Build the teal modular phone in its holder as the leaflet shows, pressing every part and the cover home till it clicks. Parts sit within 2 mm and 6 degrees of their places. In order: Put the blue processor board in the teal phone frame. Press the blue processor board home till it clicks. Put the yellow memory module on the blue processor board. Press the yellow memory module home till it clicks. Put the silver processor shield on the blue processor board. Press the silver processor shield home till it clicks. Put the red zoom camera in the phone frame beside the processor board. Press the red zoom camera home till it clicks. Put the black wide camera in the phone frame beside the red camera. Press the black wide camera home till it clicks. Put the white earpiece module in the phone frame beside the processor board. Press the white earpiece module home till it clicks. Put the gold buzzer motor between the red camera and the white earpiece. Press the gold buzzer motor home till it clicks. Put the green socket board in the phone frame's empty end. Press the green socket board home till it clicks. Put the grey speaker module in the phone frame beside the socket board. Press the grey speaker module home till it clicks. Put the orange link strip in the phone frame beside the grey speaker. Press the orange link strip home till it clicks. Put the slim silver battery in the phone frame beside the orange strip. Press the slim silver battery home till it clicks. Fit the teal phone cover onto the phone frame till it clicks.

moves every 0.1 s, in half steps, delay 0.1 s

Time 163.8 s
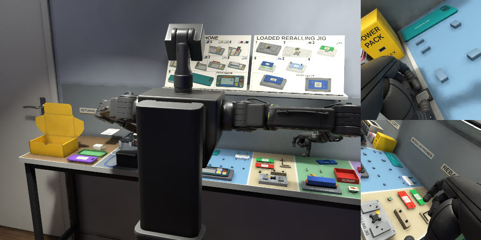C515 R626628575474594522473471592039t513504596i513575597m505537562r492534556l482533550e623569479 L498671644522597494472500404008t515475590i515446592m505463562r492467555l482467550e417593607

Lt500499500i501505500
Lt500502499i500501499
Lt500498498i500503498m500500499r500499499l500500498
Lt501495497i501504497m500500497r500500497l501500498
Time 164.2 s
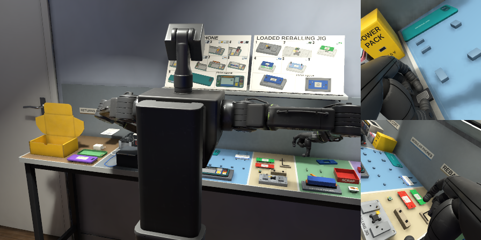C515 R626628575475594522473471592039t513504596i513575597m505537562r492534556l482533550e623569479 L498671644522597494472500404007t514475591i515449592m505463562r492467555l482467550e417593607

Li501504498
Lt501494498i501506498m500500497l501500498
Lm500500497r500500498
Lt500494498r500500498l500500498
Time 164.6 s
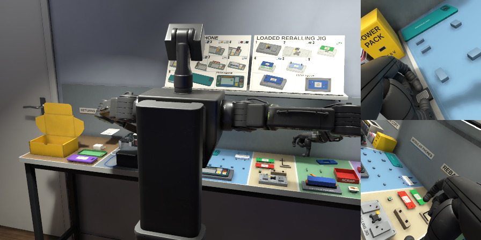C515 R626628575474594522473471592039t513504596i513575597m505537562r492534556l482533550e623569479 L498671644522597494472500404007t515475590i515449591m505463559r492467553l483467548e417593607

Lm500500497r500500498l500500498
hold
L499492498m500500498r500500498l500500498
L499478498m500500498r500500498
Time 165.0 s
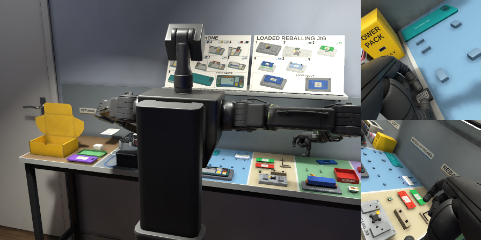C515 R626628575475594522473471592039t513504596i513575597m505537562r492534556l482533550e623569479 L498671644522597494472500404007t515475591i515449592m505463556r492467550l482467546e417593607

L501460497500502500500e495474504
L504444492500508500500e493464504
L508442487500516500500m500499498r499499499l500499499e493460504
L515448480500528500500e493458504
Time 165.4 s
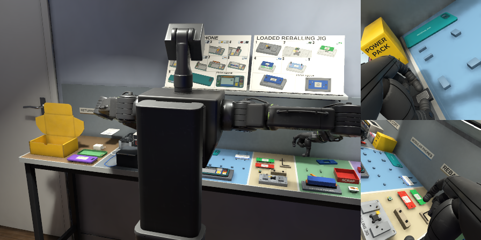C515 R626628575474594522473471592039t513504596i513575597m505537562r492534556l482533550e623569479 L498664643521597493469500405007t515475591i515449592m505463554r492467549l482467545e415589607

L518460479500536500500
L522470476500542500500
L522480476500544500500r500499499l500499499
L523486474500546500500
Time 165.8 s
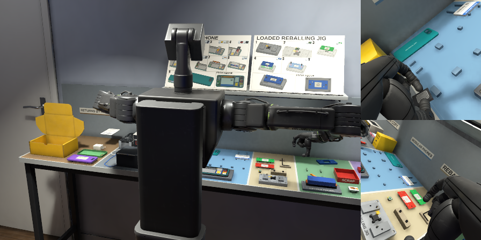C515 R626628575475594522473471592039t513504596i513575597m505537562r492534556l482533550e623569479 L502657639519598489449500414007t515475591i515449592m505462552r491466548l482466544e415582608

L521490474500546500500
L523492474500546500500e531456519
Re501500502 L523494474500544500500e538456519
L523496474500544500500e537460517
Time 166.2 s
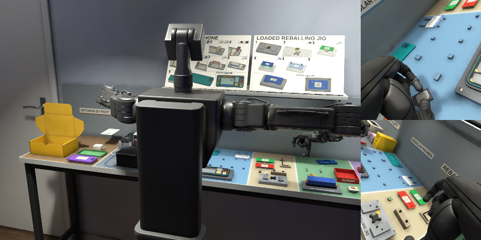C515 R626628575475594522473471592039t513504596i513575597m505537562r492534556l482533550e623569479 L506655635515598484427500432007t515475591i515449592m505462552r492465547l482465543e418577610

L522496476500544500500e534470514
L522496476500546500500e526490510
L521498474500546500500e521510508
L523498474499546498500e515530506
